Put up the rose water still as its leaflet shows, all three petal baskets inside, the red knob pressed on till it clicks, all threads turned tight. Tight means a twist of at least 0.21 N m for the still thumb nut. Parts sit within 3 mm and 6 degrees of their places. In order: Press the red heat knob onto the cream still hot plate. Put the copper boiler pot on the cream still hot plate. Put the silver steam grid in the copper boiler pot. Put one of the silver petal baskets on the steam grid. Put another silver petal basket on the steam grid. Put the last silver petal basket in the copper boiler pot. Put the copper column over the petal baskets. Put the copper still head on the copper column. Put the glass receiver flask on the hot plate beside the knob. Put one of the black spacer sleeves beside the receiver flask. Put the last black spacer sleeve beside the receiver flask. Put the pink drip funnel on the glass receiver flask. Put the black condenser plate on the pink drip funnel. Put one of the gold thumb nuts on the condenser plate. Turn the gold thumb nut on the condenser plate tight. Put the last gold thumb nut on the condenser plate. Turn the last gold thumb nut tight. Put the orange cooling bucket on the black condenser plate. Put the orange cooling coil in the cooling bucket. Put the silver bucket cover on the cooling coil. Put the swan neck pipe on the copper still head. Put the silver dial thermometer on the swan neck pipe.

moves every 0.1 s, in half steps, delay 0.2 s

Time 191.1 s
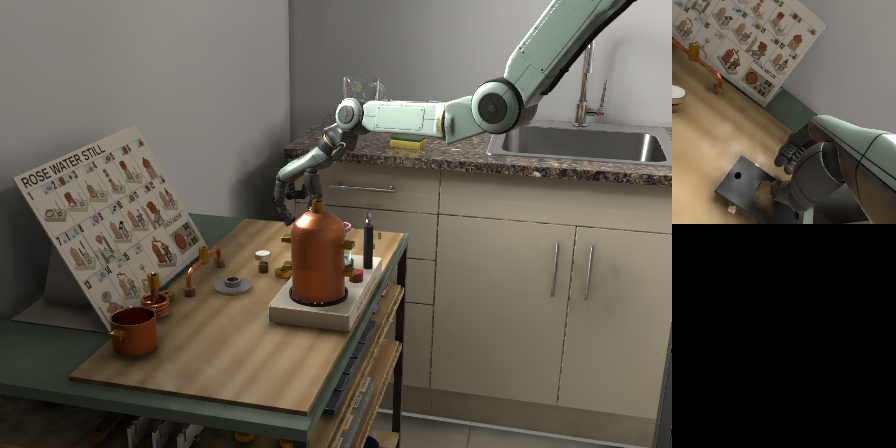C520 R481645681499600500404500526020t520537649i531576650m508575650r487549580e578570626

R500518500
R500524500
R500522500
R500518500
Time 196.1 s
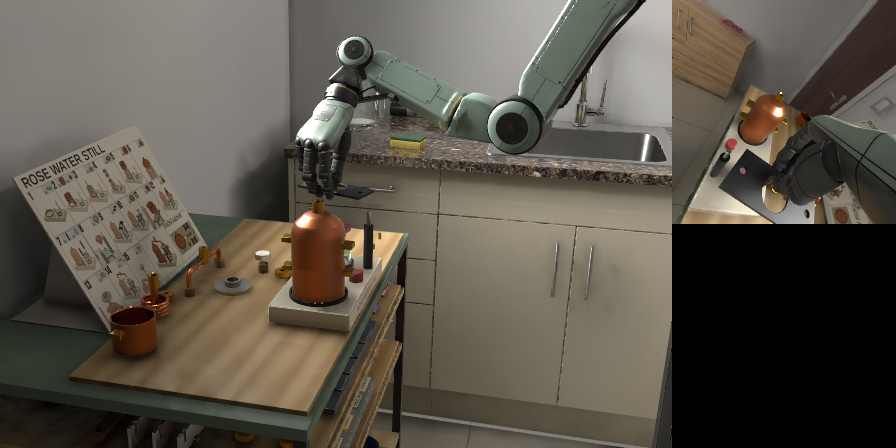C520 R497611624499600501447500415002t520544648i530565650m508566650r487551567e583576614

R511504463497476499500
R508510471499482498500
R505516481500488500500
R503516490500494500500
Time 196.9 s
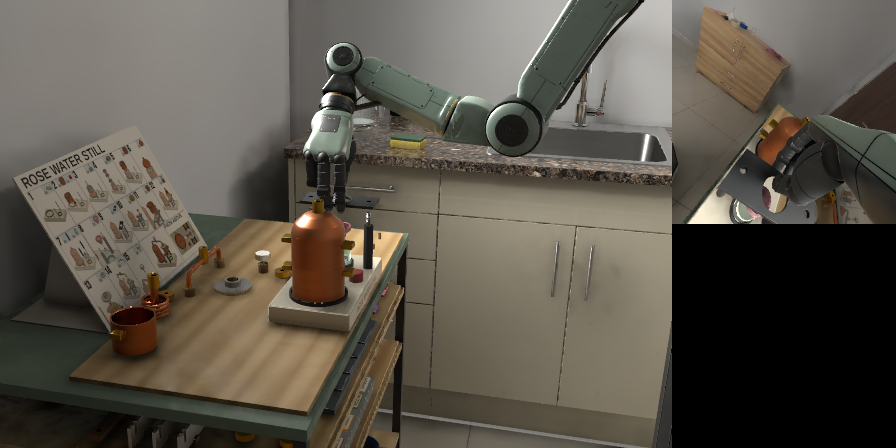C520 R501613611499600500474500404002t520544648i530565650m508566650r487551567e581576610

hold
hold
R500502500
R500506500
R500510500
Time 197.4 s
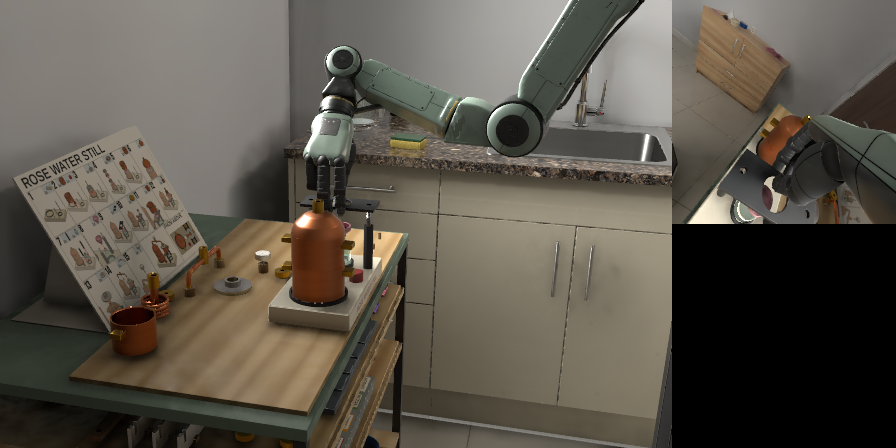C520 R501614611499600500473500404002t520544648i530565650m508566650r487551567e581577610

R499510498
R499508498
R500506500
R500506500
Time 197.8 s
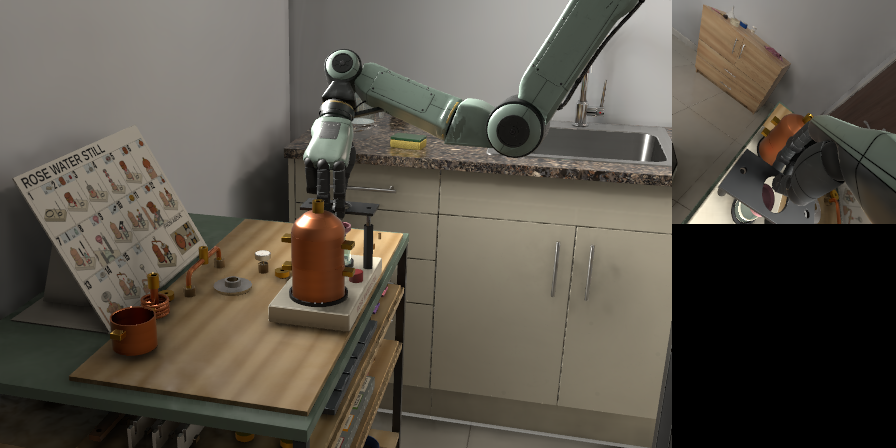C520 R501616611499600500473500404002t520544648i530565650m508566650r487551567e582577610

R500508500
R500510500
R500512500
R500512500
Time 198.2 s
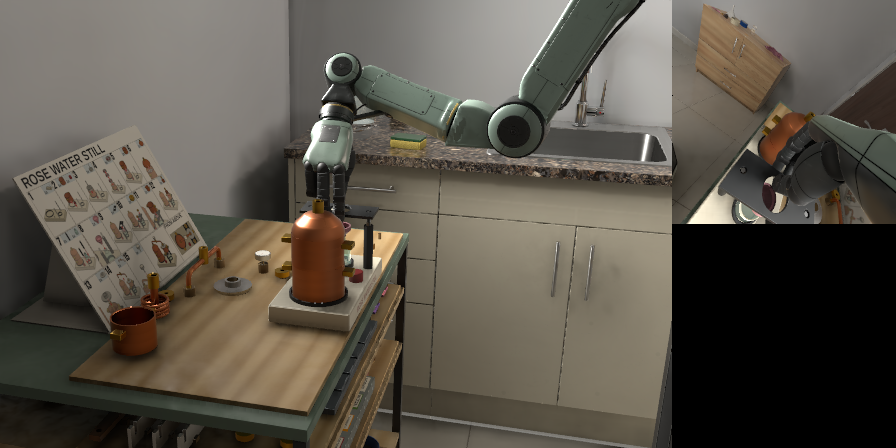C520 R501618611499600500473500404002t520544648i530565650m508566650r487551567e582577610

R502510499
R502510499
R500510500
R500510500
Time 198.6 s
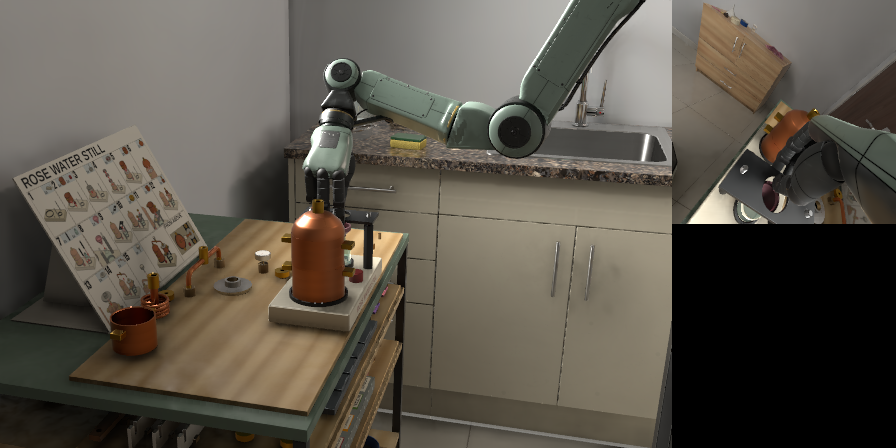C520 R501620611499600500473500404002t520544648i530565650m508566650r487551567e582577609

R500510500
R500508500
hold
hold
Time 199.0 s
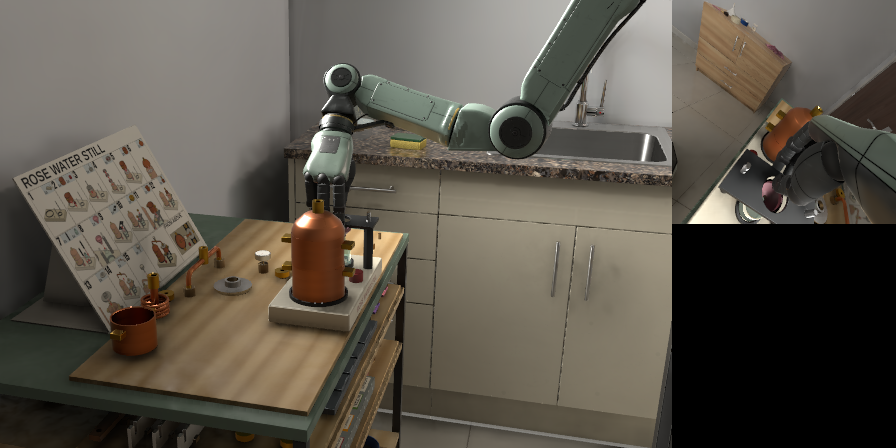C520 R501623611499600500473500404002t520544648i530565650m508566650r487551567e583577609

Rt501511496i499494498m500495497
Rt500504499i500498499m500498499
Rt500499500i500501500m500501500
hold
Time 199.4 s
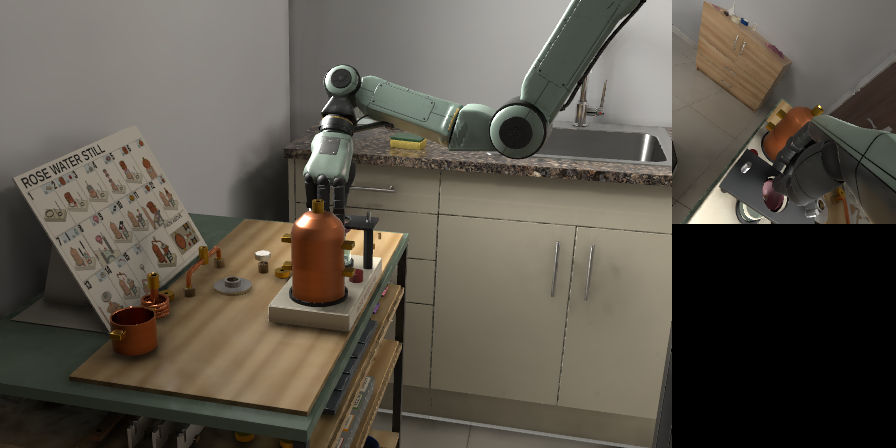C520 R501623611499600500473500404002t520544648i530565650m508566650r487551567e583577609

Rt500499500i500501500m500501500
Ri500501500m500501500
Rt500497500i500503500m500503500
Rt500494500i500507500m500507500r500499504
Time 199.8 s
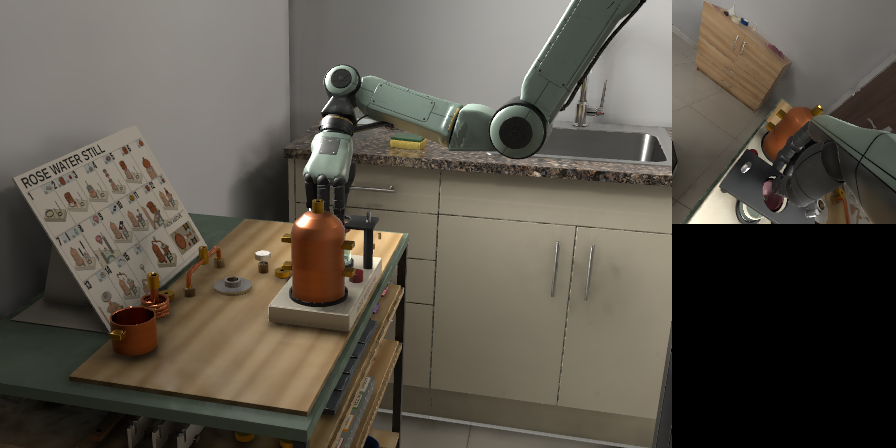C520 R501623611499600500473500404005t519542649i531567650m508567650r487551567e583577609

Rm500506500r500497507
Rr500498509
Rt501500500r500499507
Rt500502500r500500505
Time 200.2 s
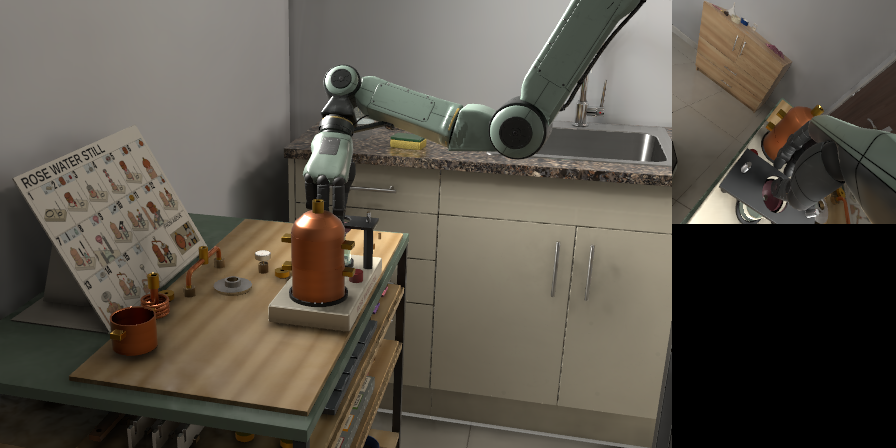C520 R501623611499600500473500404016t519538649i531573650m508573650r487550571e583577609

Rr500500503
Rt500501500r500500502
hold
R500498500
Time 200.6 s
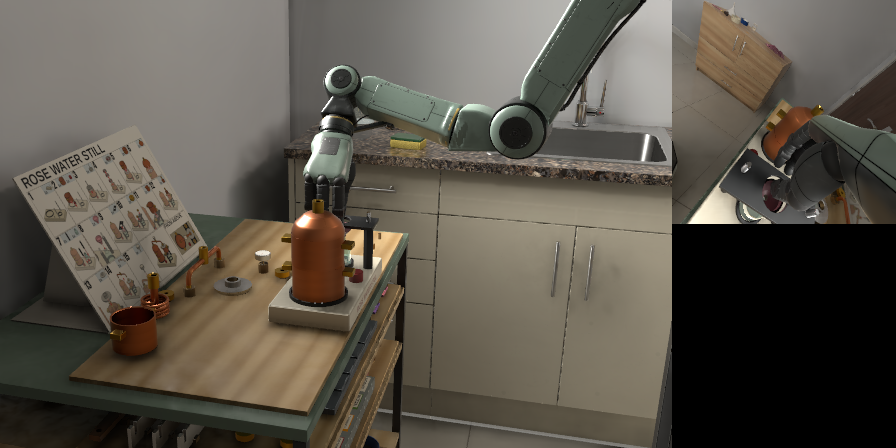C520 R501623611499600500473500404017t520538649i531574650m508574650r487549578e583577609

R500486500
R498470501t500498500i500502500m500502500
R491454506498504501500t500495500i500505500m500505500
R478446511497510499500t500492500i500508500m500508500
R450454525499520498500t500489500i500510500m500510500
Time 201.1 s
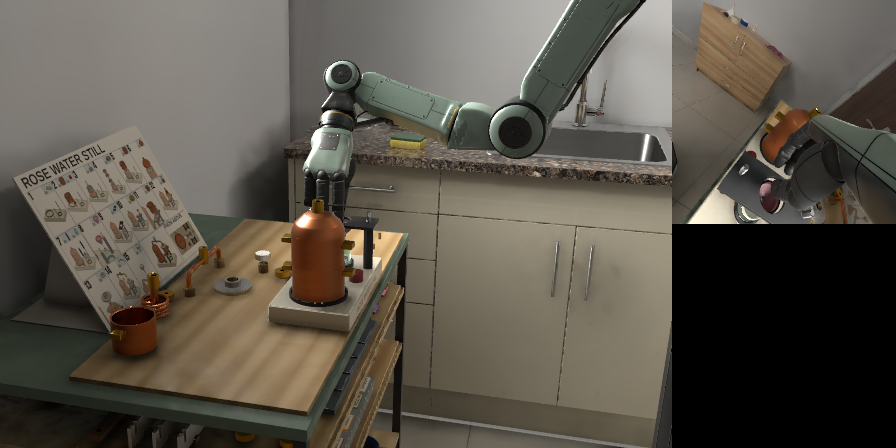C520 R500620611499600500473500404017t519538649i531574650m508574650r487549579e582577609

R422472536502528499500t500491500i500509500m500509500
R409500541502532499500t500494500
R412532540500532500500
R435566531501526502500
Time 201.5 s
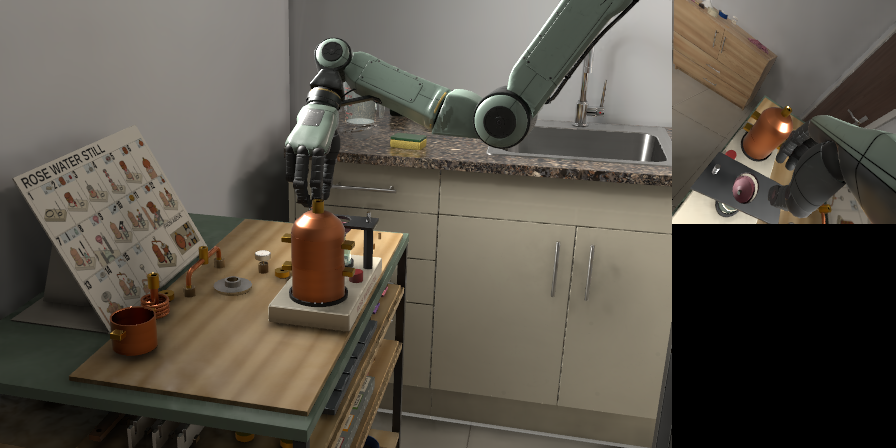C520 R490611616500600500460500408038t519527649i531585650m508585650r487549579e575572613

R458590519501516502500
R482596509501508502500
R494590502
R500576500
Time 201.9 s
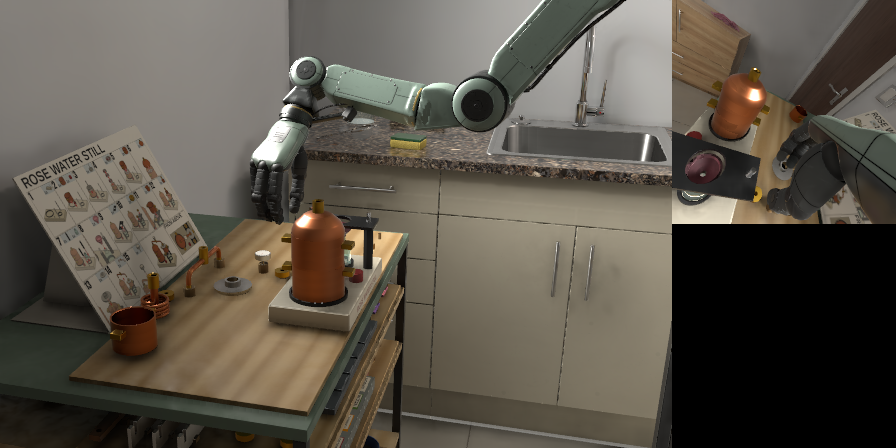C520 R475623623501600499444500417043t519525649i531587650m508587650r487549579e566566617

R502560499
R502542499
R502528499
R500516500
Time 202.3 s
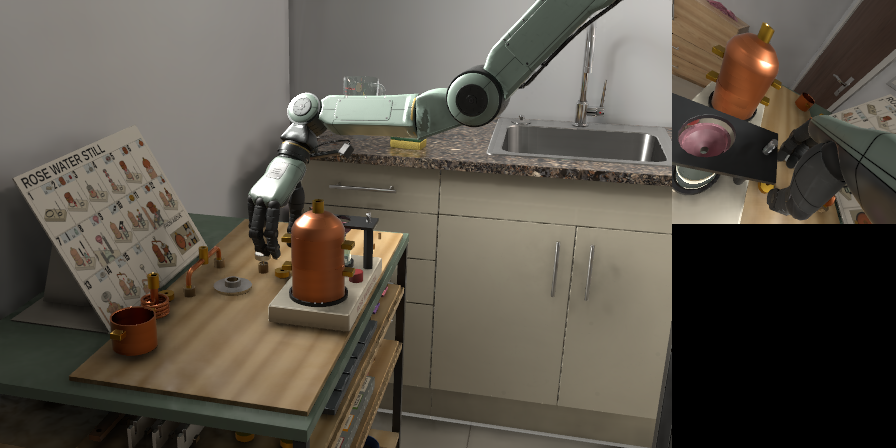C520 R475640623501600499443500418043t519525649i531587650m508587650r487549579e564565618

R500510500
R500506500
R500504500
R500502500
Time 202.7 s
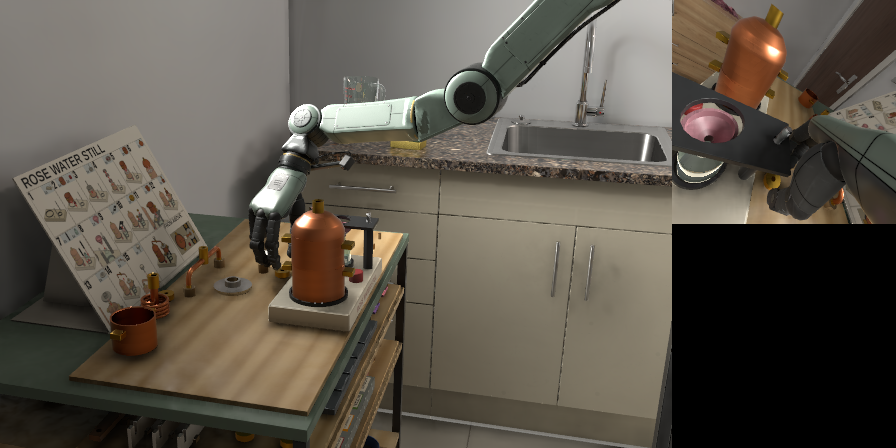C520 R475644623500600500443500418043t519525649i531587650m508587650r487549579e564564618

hold
hold
R502508499
R500518500
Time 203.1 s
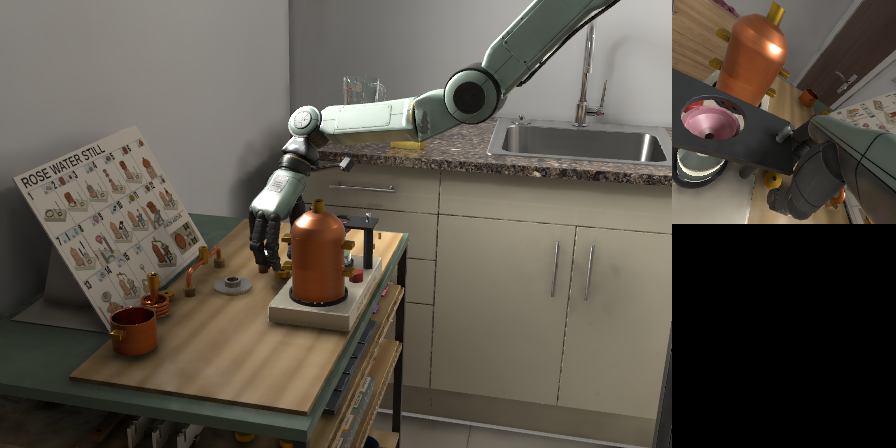C520 R475645623500600500443500418043t519525649i531587650m508587650r487549579e564564618

R500524500
R500522500
R500518500
R500512500
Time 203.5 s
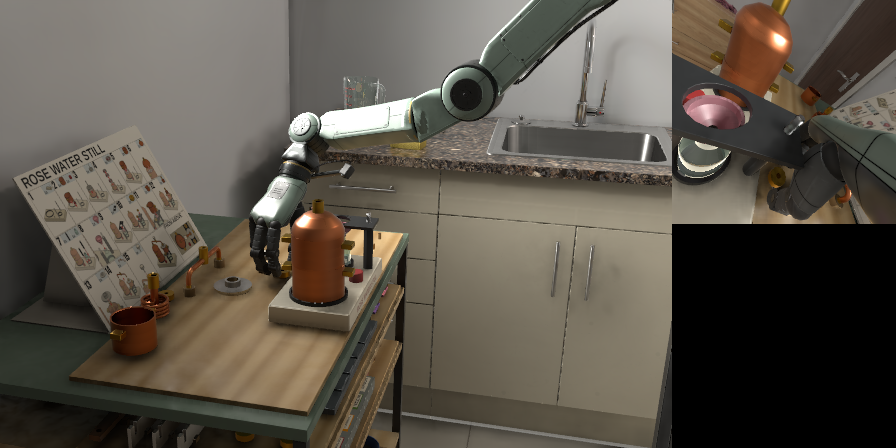C520 R475649623500600499443500418043t519525649i531587650m508587650r487549579e562563619

hold
hold
hold
Rt500502500i500497500m500498500
Rt500506500i500494500m500495500
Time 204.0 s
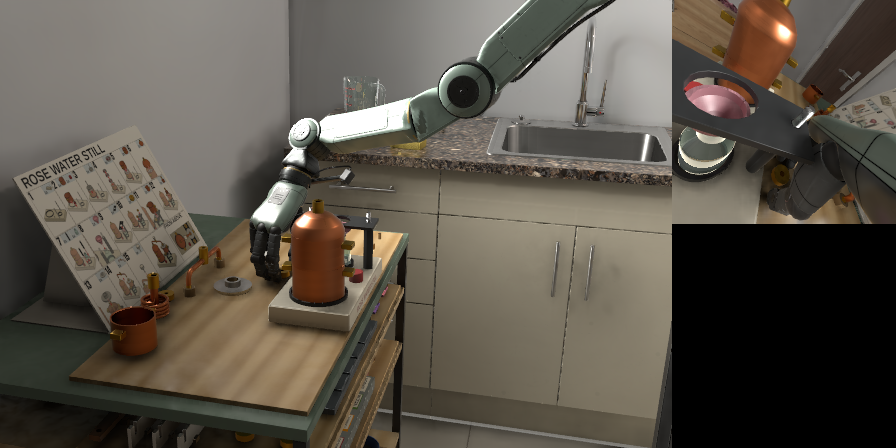C520 R475651623500600500443500418043t519525649i531587650m508587650r487549579e561562620

hold
Rt500505500i500494500m500495500
Rt500504500i500494500m500495500
Rt500504500i500494500m500495500
Rt500505500i500494500m500495500
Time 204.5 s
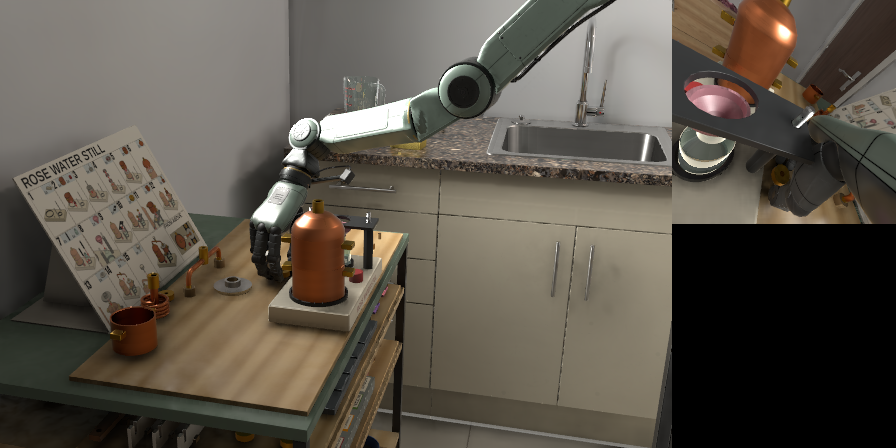C520 R475651623500600500443500418033t519530649i531582650m508583650r487549579e561562620

Rt500505500i500494500m500495500
Rt500502500i500499500m500495500
Rt500500499m500495500
Rt500505499i499496499m500499499
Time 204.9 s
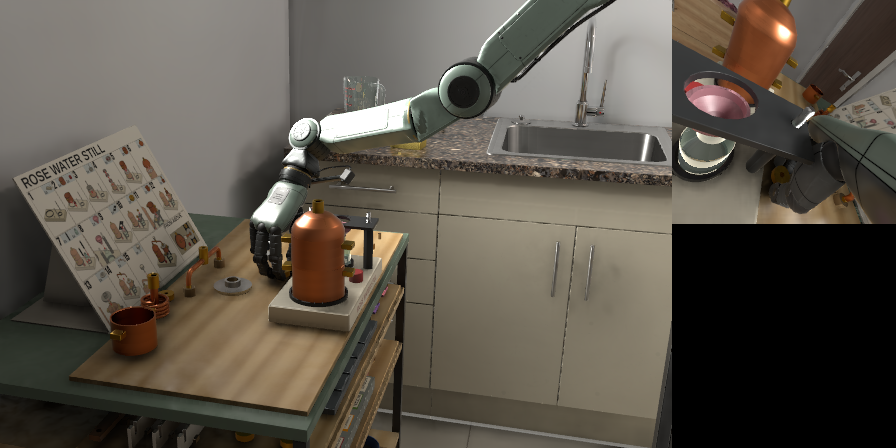C520 R475651623500600500443500418024t519533649i531575651m508576650r487549579e561562620

Rt501511497i499492498m500497498r500500498
Rt501515497i499492498m500497498r500500496
hold
Rm500496498r500500497
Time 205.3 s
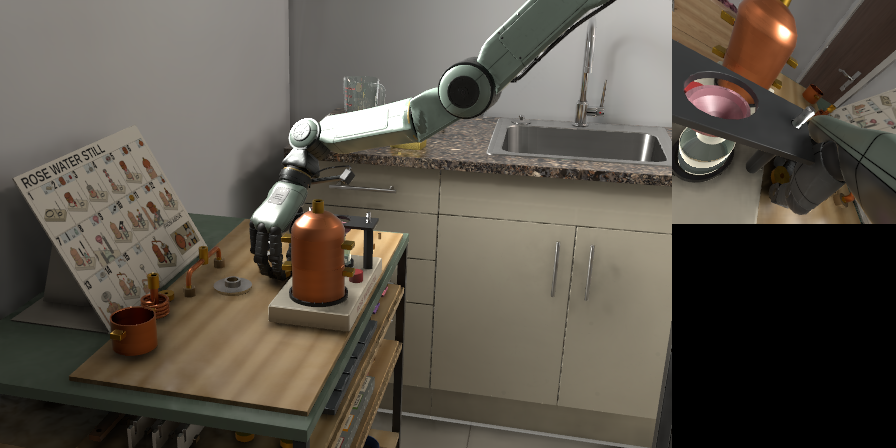C520 R475651623500600500443500418022t519533649i531574650m508574650r487549579e561562620

Rr500500497
Ri499492498m500495498r500500497
Rt502514497r500500497
Rr500501497
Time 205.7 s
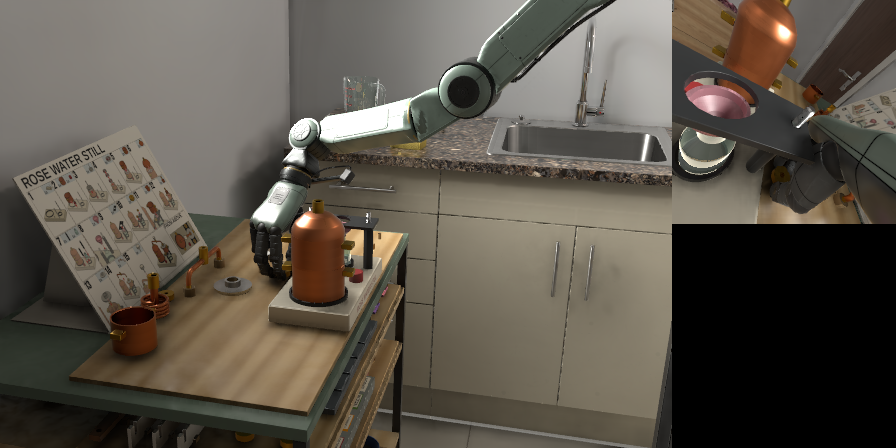C520 R475651623500600500443500418021t519534649i531574650m508574649r487549574e561562620

R500498500r500501497
R500486500t502515496r500501497
R500470500i498491497m500494498r500501497
R500448500
